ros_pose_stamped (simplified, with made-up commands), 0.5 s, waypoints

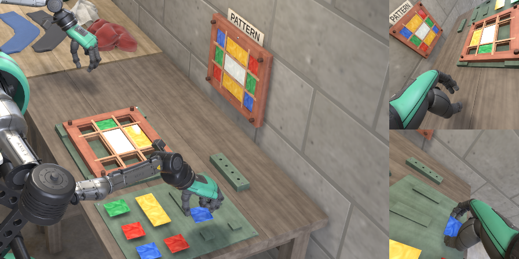R 493 -406 63, 2 2 -100, 100 -10 2, 46, tips 15 16 125, 24 77 126, 6 77 126, -9 40 59, -21 40 54. L 453 323 116, 0 0 -100, -70 71 0, 26, tips 15 -26 125, 24 -67 126, 7 -67 125, -10 -40 66, -22 -39 59. Base. Camera -174 -1449 1159, 43 71 -57, 88 -48 7
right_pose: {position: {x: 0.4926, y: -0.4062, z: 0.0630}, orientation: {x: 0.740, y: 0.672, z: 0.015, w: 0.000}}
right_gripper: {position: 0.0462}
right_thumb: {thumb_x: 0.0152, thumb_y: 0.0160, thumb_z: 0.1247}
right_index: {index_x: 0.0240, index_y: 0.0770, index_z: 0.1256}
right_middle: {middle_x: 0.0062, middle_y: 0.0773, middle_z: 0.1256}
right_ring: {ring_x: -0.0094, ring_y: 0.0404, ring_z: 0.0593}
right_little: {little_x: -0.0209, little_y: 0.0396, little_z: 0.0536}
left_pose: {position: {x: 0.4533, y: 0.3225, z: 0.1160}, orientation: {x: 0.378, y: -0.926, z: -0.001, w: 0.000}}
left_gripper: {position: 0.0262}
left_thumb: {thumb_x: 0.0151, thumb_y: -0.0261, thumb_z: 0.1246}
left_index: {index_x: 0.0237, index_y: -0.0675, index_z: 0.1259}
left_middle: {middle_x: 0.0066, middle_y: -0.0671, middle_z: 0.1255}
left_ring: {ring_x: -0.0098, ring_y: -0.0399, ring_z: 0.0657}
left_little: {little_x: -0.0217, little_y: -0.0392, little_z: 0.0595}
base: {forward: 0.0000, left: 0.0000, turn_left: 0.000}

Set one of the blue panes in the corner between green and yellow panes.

right_pose: {position: {x: 0.4944, y: -0.2883, z: 0.0733}, orientation: {x: 0.733, y: 0.678, z: 0.052, w: -0.036}}
right_gripper: {position: 0.0325}
right_thumb: {thumb_x: 0.0155, thumb_y: 0.0202, thumb_z: 0.1238}
right_index: {index_x: 0.0240, index_y: 0.0755, index_z: 0.1251}
right_middle: {middle_x: 0.0062, middle_y: 0.0759, middle_z: 0.1251}
right_ring: {ring_x: -0.0101, ring_y: 0.0410, ring_z: 0.0609}
right_little: {little_x: -0.0211, little_y: 0.0403, little_z: 0.0547}
left_pose: {position: {x: 0.4534, y: 0.3227, z: 0.1157}, orientation: {x: 0.378, y: -0.926, z: -0.001, w: 0.001}}
left_gripper: {position: 0.0264}
left_thumb: {thumb_x: 0.0144, thumb_y: -0.0257, thumb_z: 0.1246}
left_index: {index_x: 0.0237, index_y: -0.0676, index_z: 0.1259}
left_middle: {middle_x: 0.0066, middle_y: -0.0670, middle_z: 0.1254}
left_ring: {ring_x: -0.0099, ring_y: -0.0406, ring_z: 0.0652}
left_little: {little_x: -0.0216, little_y: -0.0397, little_z: 0.0591}
